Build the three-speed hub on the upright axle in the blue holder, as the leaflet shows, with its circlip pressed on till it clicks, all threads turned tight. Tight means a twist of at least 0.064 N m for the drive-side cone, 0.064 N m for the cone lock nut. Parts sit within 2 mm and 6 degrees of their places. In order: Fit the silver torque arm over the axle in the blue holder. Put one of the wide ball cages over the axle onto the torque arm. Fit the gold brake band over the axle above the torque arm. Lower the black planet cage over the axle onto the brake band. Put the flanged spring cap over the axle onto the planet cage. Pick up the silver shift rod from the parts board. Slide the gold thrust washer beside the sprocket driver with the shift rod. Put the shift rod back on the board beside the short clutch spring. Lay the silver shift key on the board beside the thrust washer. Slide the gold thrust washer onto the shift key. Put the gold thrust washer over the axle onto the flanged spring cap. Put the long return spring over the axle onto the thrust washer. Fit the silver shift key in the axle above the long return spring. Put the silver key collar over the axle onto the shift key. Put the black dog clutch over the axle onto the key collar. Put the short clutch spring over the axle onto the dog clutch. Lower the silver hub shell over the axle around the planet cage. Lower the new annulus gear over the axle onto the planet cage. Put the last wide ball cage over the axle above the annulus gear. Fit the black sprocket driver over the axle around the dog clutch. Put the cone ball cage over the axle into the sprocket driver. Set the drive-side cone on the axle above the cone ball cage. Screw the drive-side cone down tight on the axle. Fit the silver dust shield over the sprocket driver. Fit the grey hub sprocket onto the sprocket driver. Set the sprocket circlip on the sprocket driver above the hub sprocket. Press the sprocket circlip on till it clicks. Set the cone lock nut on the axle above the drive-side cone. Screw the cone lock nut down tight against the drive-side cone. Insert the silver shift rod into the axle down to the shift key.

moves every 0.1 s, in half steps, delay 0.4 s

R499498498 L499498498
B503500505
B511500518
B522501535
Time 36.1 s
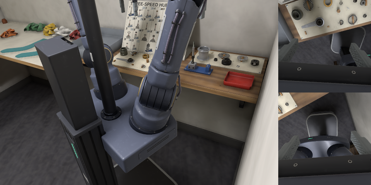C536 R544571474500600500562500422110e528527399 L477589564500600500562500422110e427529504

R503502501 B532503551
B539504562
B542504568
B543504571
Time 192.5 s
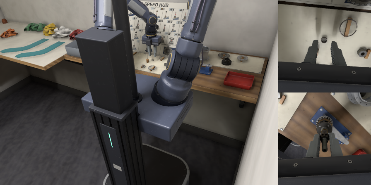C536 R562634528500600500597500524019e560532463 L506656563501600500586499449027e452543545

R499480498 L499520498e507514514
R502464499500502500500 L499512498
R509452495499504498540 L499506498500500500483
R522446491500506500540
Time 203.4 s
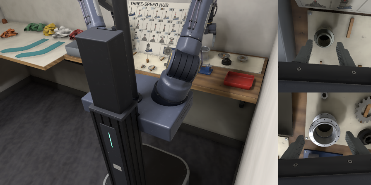C536 R584643556500600500596500473088e563547489 L458648594500600500586500449050e427541540

R500522496
R500526496
R498526496
R498520496498500501500
R499512498
R501506497
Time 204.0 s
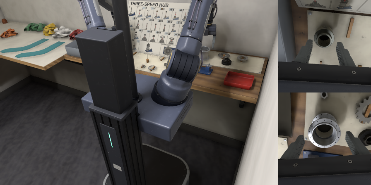C536 R584646555500600500596500473088e563548490 L458648594500600500586500449050e427541540

R501502497
L501498497
hold
R499498498500500500460
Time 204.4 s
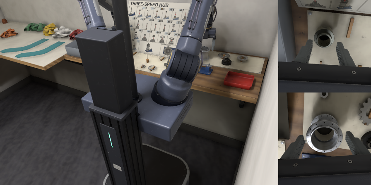C536 R584650555500600499596500473088e564550492 L458648594500600500586500449050e427541540

R499498498500500500460
R499498498502500499460
hold
R501500497500500500460
R501500497500500500490
R501496497500500500490
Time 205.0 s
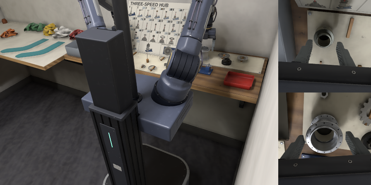C536 R584651555500600499596500473088e564550492 L458648594500600500586500449050e427541540

R501492497500500500490
R498478496
R495462494
R490444489
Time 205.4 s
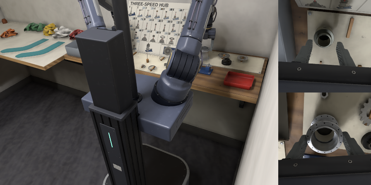C536 R584651555500600500596500473073e564550492 L458648594500600500586500449050e427541540

R485428483
R477414478
R470406472
R465402466
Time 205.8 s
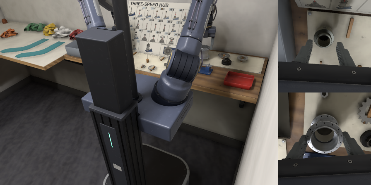C536 R583647555500600500596500473073e563548490 L458648594500600500586500449050e427541540

R463404463
R460408462
R459416460
R460428462
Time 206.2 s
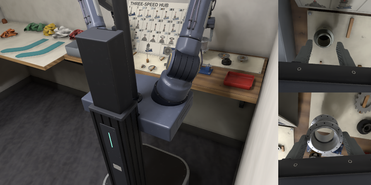C536 R579631551500600500596500473073e560540482 L458648594500600500586500449050e427541540

R465446466
R472464472
R479480477
R488490486
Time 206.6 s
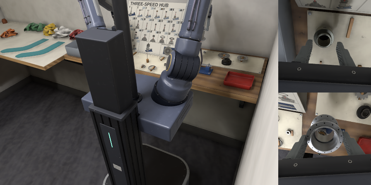C536 R571613544500600500596500473073e556533469 L458648594500600500586500449050e427541540

hold
R498498496
hold
hold
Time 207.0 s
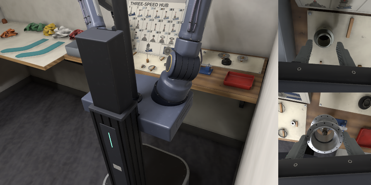C536 R565605538500600500596500473073e554530462 L458648594500600500586500449050e427541540

R497500490
R494504480
R492512466
R489522456
R489536461
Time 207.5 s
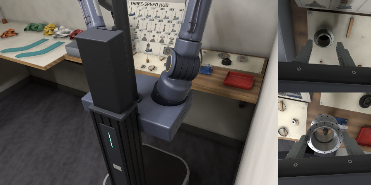C536 R564604537500600500596500473073e554530461 L458648594500600500586500449050e427541540

R493546472
R496560484
R498566492
R498564496
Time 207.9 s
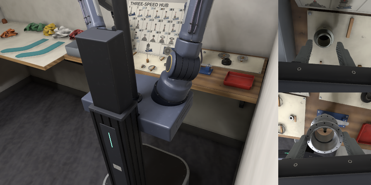C536 R563608531500600500596500473073e555529456 L458648594500600500586500449050e427541540

R501562497
R501550497
R501540497
R499532498
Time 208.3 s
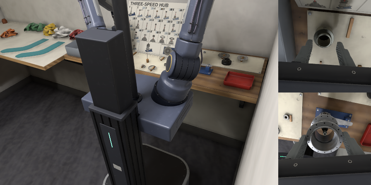C536 R562621528500600500596500473073e555529457 L458648594500600500586500449050e427541540

R499528498
R501526497
R501526497
R501524497
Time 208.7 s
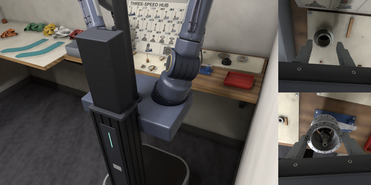C536 R562632528500600500596500473073e556530463 L458648594500600500586500449050e427541540

R499522498
R499516498
R499510498
hold
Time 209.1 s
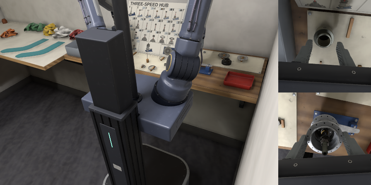C536 R562637528500600500596500473073e556532466 L458648594500600500586500449050e427541540

hold
hold
R499500498501500502512 L499504498
L499512498
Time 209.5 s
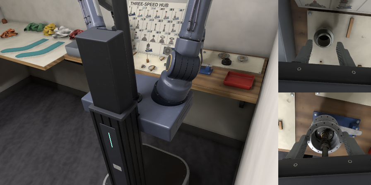C536 R562640528500600500596500473073e556532467 L458648594500600500586500449050e427541540

L499522498
L499526498
R501490497 L498524496
R501478497 L498518496
R501460497 L499512498
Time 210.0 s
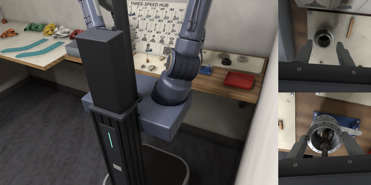C536 R562640528500600500596500472080e556532467 L458649594500600500586500449050e427542541

R501444497 L499506498500500500460
R504428495 L499502498500500500460
R510416493499502498461 L501498497500500500460
R523424488499504498500 L501498497
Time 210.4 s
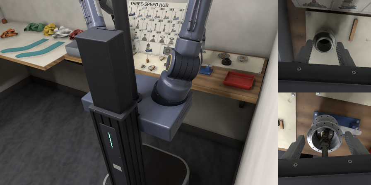C536 R562638528499600500596501473085e556532466 L458654594500600500586500449050e428544543

R541438484500506500500 L501498497501500502462
R562462475500508500500
R577482470500510500500
R587504467500510500500
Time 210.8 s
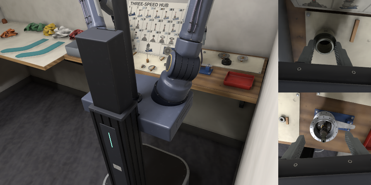C536 R563625528500600500596500472085e556529459 L458656594500600500586500449038e428544544

R593518466500512500500
R595530465500512500500 L499492498
R594536464500512500500 L501486497
R590540465500512500500e518510522 L506474495
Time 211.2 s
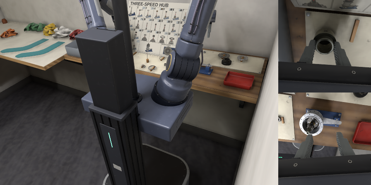C536 R574616524500600500594500467046e558529452 L458656594500600500586500449038e428544544

R590540465499512498500 L515462490
R588540466499510498500 L531450482
R585540468502510499500 L546446472
R575534471502510499500 L564446463
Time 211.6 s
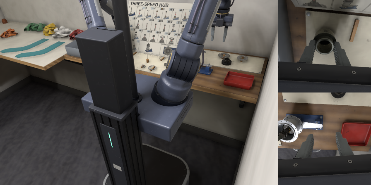C536 R593621517499600500591501460046e562530453 L458655594500600500586500449038e428544543

R560528476502508499500 L576450455
R541518484499506498500 L584456448
R526510489 L587458447
R511504495 L590458447
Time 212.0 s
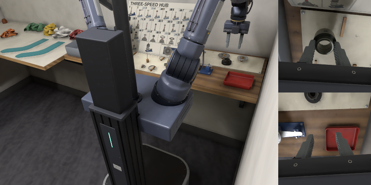C536 R611630511499600500588500453046e567534458 L463646591500600500586501449038e429540538

L590458447
L590458447
L590458447e530500505
L587460447
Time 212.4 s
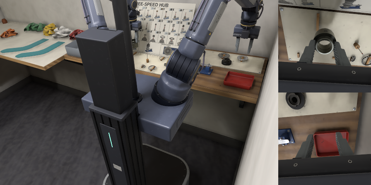C536 R621634507500600500586500448046e572537460 L482636580499600500586501449038e434536534

L587460447
L588458448
L588458448
L590458447
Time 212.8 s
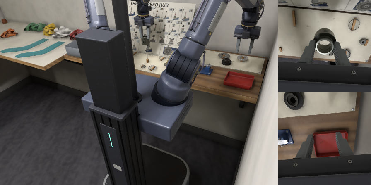C536 R621635507500600500586500449046e572537460 L501628569499600500586501449038e441535534

L587460447
L589460446
L590464447
L592468447
